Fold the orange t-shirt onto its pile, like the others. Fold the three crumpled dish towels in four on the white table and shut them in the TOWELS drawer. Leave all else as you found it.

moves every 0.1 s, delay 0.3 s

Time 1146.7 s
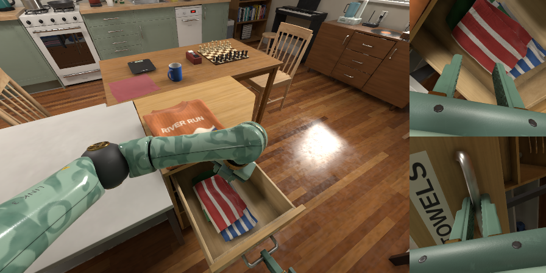C546 R547664276459536584516593468012e619591231 L516617320489597521584520449042e450570300 E500546

L499497498
hold
hold
hold
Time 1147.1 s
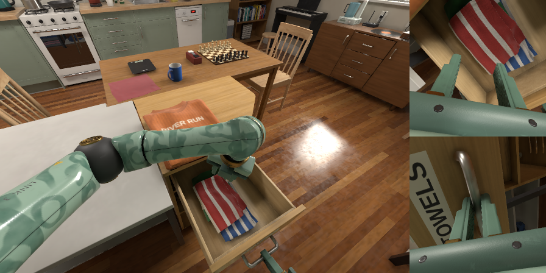C546 R547664276459536584516593468012e619591231 L515614318492598516591513461045e448568301 E500546

R499499502 L499498498500499500500
R498499503 L497495496500497500500
R497499505 L494492495500495499503
R496499508 L491489493500494498500
R494499511 L489487491500493498504
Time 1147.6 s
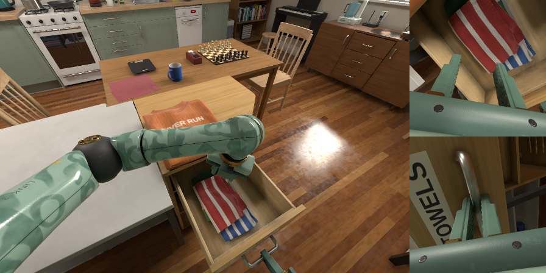C546 R547664276459536584516593468012e619591231 L515614317493599515592513462045e447567302 E500546

R493499514 L489487491500493499500
R492499516 L489488491500493499500
R490499518 L489488491500492499500
R489499521 L488488491500492499504
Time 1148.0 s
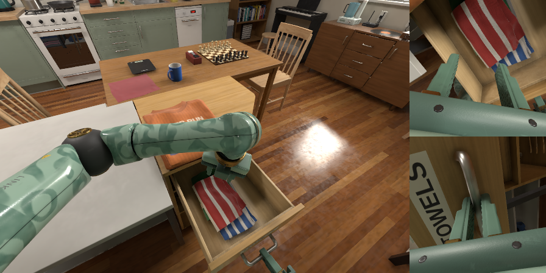C546 R546664278459536584517593468012e618591232 L512609314493599515595511470051e443563304 E500546

R487499524 L488488491499493499500
R486499527 L488489490499493498500
R486499528 L488490491500492498500
R485499529 L488490491500492499504
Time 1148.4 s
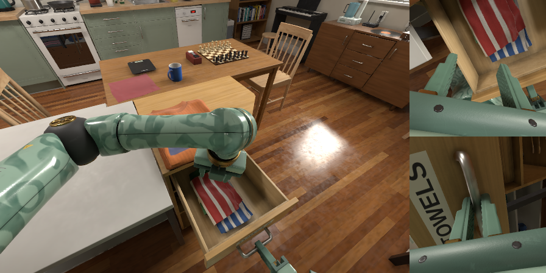C546 R543664284459536584517593468012e617593235 L507604311493599515598510481055e438557305 E500546

R485499530 L488490491499493499500
R484499530 L487491492499493499500
R485499530 L487492492500492499500
R485499530 L487492491500492499504
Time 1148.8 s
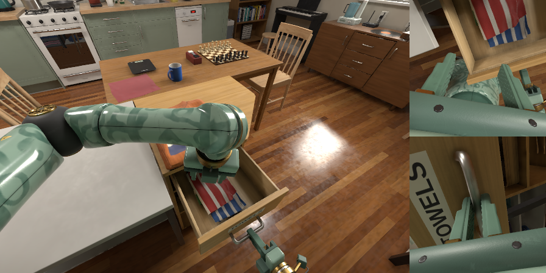C546 R538664294459536584517593468012e613595239 L502600307494599514599508491059e433552306 E500546

R485499530 L487492491499491498500
R485499530 L486492492499491498503
R485499530 L486492492500491499500
R485499530 L486493491499491499503
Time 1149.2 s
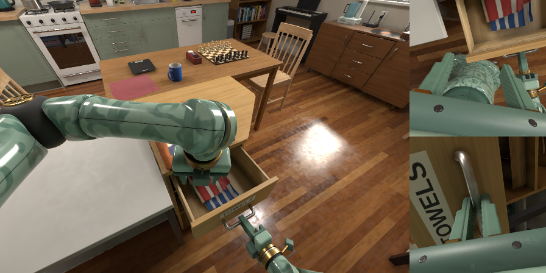C546 R533664304459536584517593468012e609598244 L497596303494599513600506502063e428546306 E500546

R485499530 L486493491499491499500
R485499530 L486493491499491498500
R485499530 L485493492500491499500
R486499528 L485494492499491499505
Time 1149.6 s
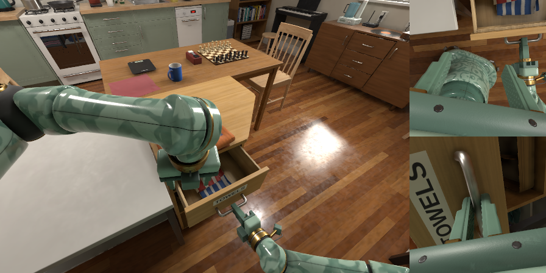C546 R527664315459536584517593468012e603601250 L491593299494599511599504516069e422542306 E500546

R486499527 L486494492499491499500
R487499526500501501500 L485494491499490498500
R488499525 L485494491500490498500
R489499522 L484495492500491499505
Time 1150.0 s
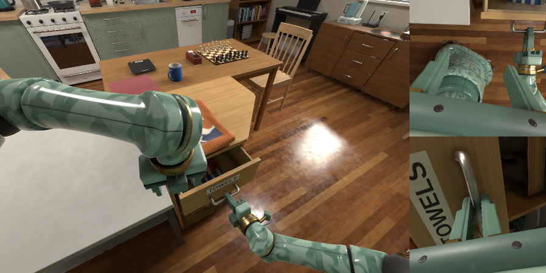C546 R522664326459536584517593468012e597602256 L484590296495599510596502529074e416537304 E500546

R490499520 L485496492499491499500
R491499518 L486496492499492499500
R492499517 L489497494499494499500
R493499514 L493498497
